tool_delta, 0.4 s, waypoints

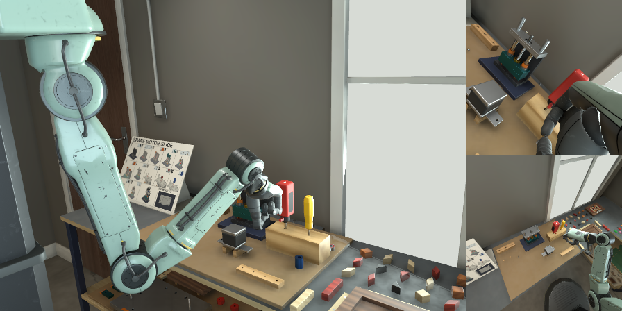R 58 482 1034, 5 100 8, 43 -9 90, 0, tips 22 43 128, 25 67 131, 8 53 80, -13 50 70. Base. Camera 641, -1 26 97, 100 6 0

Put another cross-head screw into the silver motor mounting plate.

R549580433499503473501t501503499i501497498m500500500r500500500 B500500500
